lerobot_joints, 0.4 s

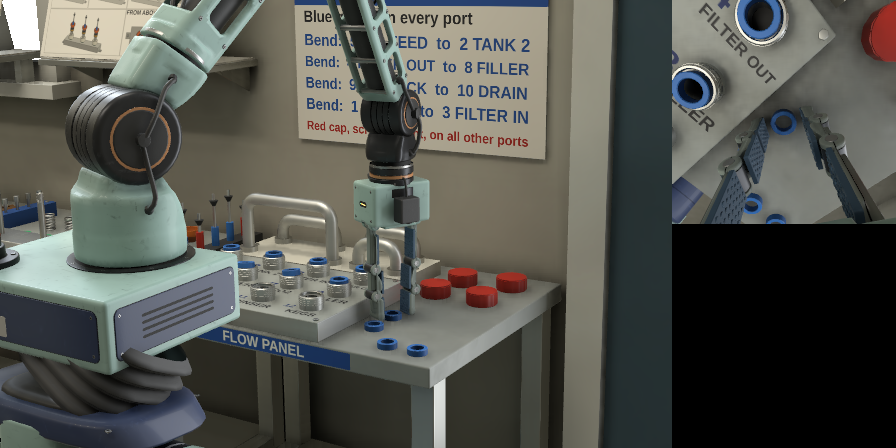R joints 24 38 14 115 -17 30 -61, 458 -99 27, 0 0 -100, 89 -46 -1, 39. Torso joints 356. Base. Camera -889 -911 527, 81 54 -24, 55 -83 -2
{"j1.pos": 24.4, "j2.pos": 37.8, "j3.pos": 13.7, "j4.pos": 114.5, "j5.pos": -16.9, "j6.pos": 29.8, "j7.pos": -61.4, "grip.pos": 28, "t1.pos": 356.2, "forward.pos": 0.0, "left.pos": 0.0, "turn_left.pos": 0.0}

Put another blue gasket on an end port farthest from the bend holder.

{"j1.pos": 24.2, "j2.pos": 38.0, "j3.pos": 13.6, "j4.pos": 114.6, "j5.pos": -17.0, "j6.pos": 29.6, "j7.pos": -61.2, "grip.pos": 0, "t1.pos": 356.2, "forward.pos": 0.0, "left.pos": 0.0, "turn_left.pos": 0.0}
